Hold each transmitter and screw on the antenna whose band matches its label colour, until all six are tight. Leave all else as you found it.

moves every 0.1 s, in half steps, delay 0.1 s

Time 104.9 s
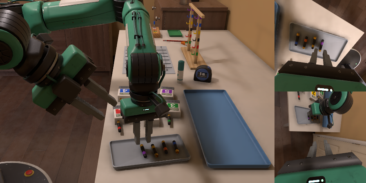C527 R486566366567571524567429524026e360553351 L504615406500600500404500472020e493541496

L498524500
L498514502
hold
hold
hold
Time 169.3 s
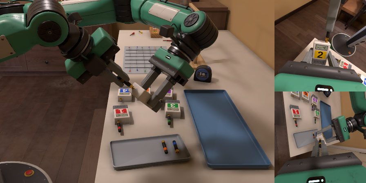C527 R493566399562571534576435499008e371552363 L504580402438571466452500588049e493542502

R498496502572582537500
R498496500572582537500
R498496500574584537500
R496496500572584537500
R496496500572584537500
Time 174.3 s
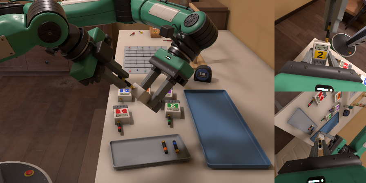C527 R493566399562571534519445581016e371552362 L504580402438571466452500588049e493542502

hold
R496498500500500500500
hold
R496498502504506502500
R498498500531536517500
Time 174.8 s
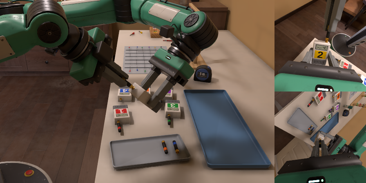C527 R493566399562571534519444581008e371552362 L504580402438571466452500588049e493542502

R498498500559566533500
R496498500570580537500
R496498502570582539500
R496496500572582539500e504508506
R498496502572582539500
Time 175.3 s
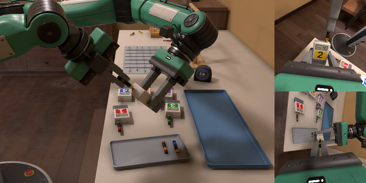C527 R493566399562571534569430520008e371552362 L504580402438571466452500588049e493542502

R498498502572582539500
R498496502572584537500
R496498500572584537500
R496496500572582537500
R498498500572582539500
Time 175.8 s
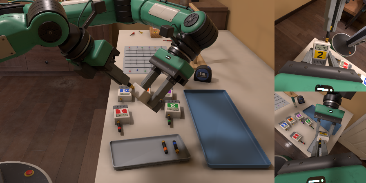C527 R493566399562571534564480426008e371552362 L504580402438571466452500588049e493543502

R498498500572584539500
R498498502572584537500
R498496500572584537500
R496496500572584539500
R498498500570584539500
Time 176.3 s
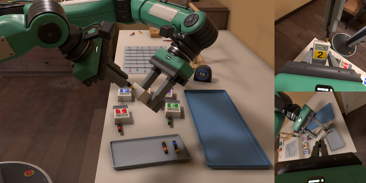C527 R493566399562571535487553416008e371552362 L504580402438571466452500588049e493543502

R498498502570582539500e504504506
R498498500572582539500
R498498500572584539500
R496496500572584539500
R496496502572582539500
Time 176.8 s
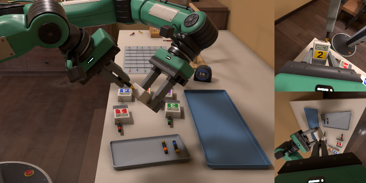C527 R493566399562571534424565502008e371552362 L504580402438571466452500588049e493543502

R498498500572582539500
R498498500572584539500
R498498500566578537510e504506506
R496496500541548522508
R496498502508510504500
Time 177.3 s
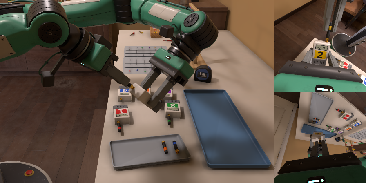C527 R493566398562571534447506584018e371551362 L504580402438571466452500588049e493543502

R496498502471466483500
R498498502441434467500
R496496502430420461500
R496496502428418459500
R496498500428418459500
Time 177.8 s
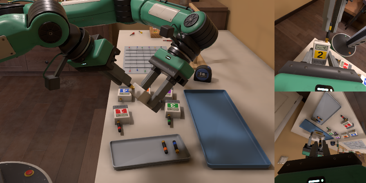C527 R493566399562571534425539554016e371552362 L504580402438571466452500588049e493543502

R496498500428418459500
R498498500428418461500
R498498502426418461500
R496496502426418459500
R496496502428418459500
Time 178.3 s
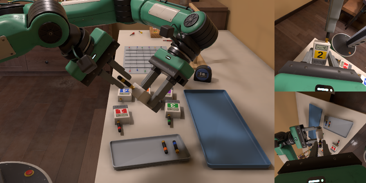C527 R494566399562571534445570454016e371552363 L504580402438571466452500588049e493543502

R496498500428418461500
R496498500428418461500
R496498500428418459500
R496498500428418459500
R496498500428418461500
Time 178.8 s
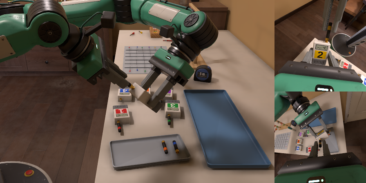C527 R493566399562571534526522406016e371552362 L504580402438571466452500588049e493543502

R498496502428418461500
R498496502428416459500
R496498502428416459500
R496498500428418461500
R496498500426418461500
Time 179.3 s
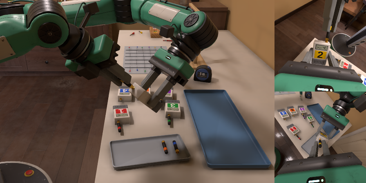C527 R493566399562570534578449464016e371552362 L504580402438571466452500588049e493543502

R496498502428418459500
R496498502428418459500
R496496500428418461500
R496496500432424463484
R498498502459454476500
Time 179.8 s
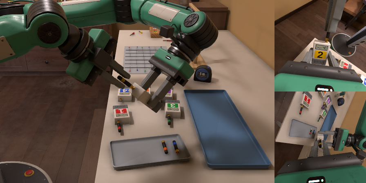C527 R493566399562571534541434563016e371552362 L504580402438571466452500588049e493543502

R498498500486484491500
R496498500
R496498502504506504500
R496498502531536517500
R498498502559566533500
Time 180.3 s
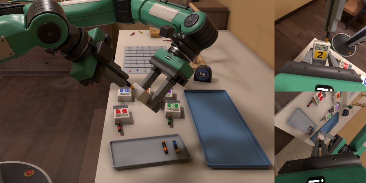C527 R493566399562571534521443580008e371552362 L504580402438571466452500588049e493543502

R498498500570580539500
R496498502572582539500e506510506
R496498502572582539500
R498498502572582539500
R498498502572582539500
